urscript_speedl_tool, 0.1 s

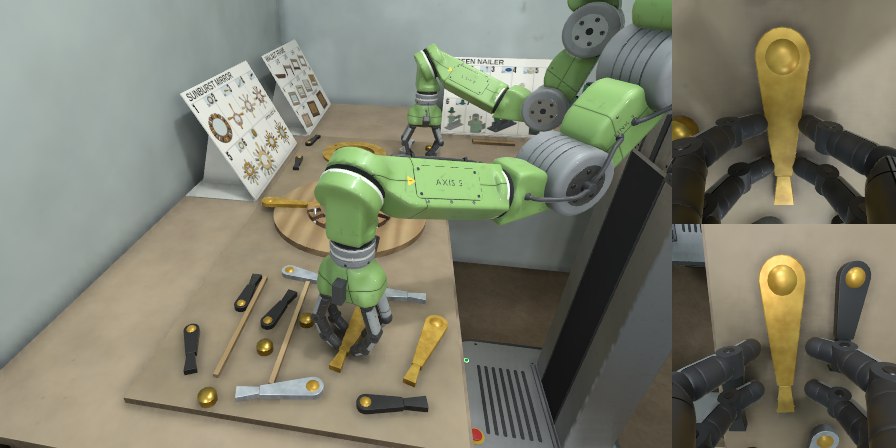R 244 449 1124, 0 100 0, -99 0 11, 32, tips 18 -24 146, 18 24 146, -18 24 146, -18 -24 147. L 22 467 442, 0 100 0, 90 0 -44, 21, tips 19 17 146, 18 -20 146, -18 -15 146, -18 15 146. Base. Camera 1304, 0 52 85, 100 0 0

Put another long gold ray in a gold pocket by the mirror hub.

speedl(in_tool([0.000, 0.000, 0.000, 0.00, 0.00, 0.00]), a=5) # right
rq_move(191) # right
set_thumb([0.000, 0.000, 0.000]) # right
set_index([0.000, 0.000, 0.000]) # right
set_middle([0.000, 0.000, 0.000]) # right
set_ring([0.000, 0.000, 0.000]) # right
speedl(in_tool([0.004, 0.001, -0.073, -0.01, 0.01, 0.04]), a=5) # left
rq_move(245) # left
set_thumb([-0.001, -0.029, -0.013]) # left
set_index([0.000, 0.040, -0.026]) # left
set_middle([0.000, 0.041, -0.022]) # left
set_ring([0.000, -0.037, -0.019]) # left
set_base([0.000, 0.000, 0.00])
